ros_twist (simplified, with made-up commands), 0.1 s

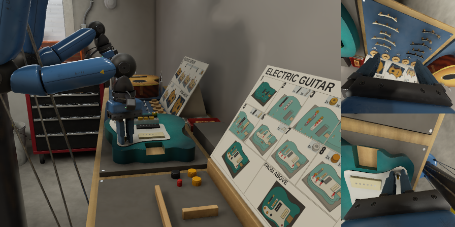R 290 -234 940, 0 0 -100, -98 -21 0, 17. L 352 286 1056, 37 0 -93, 0 100 0, 94. Base. Camera 151 -1036 1260, 32 90 -28, 94 -33 1

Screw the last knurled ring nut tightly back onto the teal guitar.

right_twist: {linear: {x: 0.000, y: 0.000, z: 0.000}, angular: {x: 0.00, y: 0.00, z: -2.12}}
right_gripper: {position: 0.008}
left_twist: {linear: {x: 0.000, y: 0.000, z: 0.000}, angular: {x: 0.00, y: 0.00, z: 0.00}}
left_gripper: {position: 0.094}
cmd_vel: {linear: {x: 0.000, y: 0.000}, angular: {z: 0.00}}
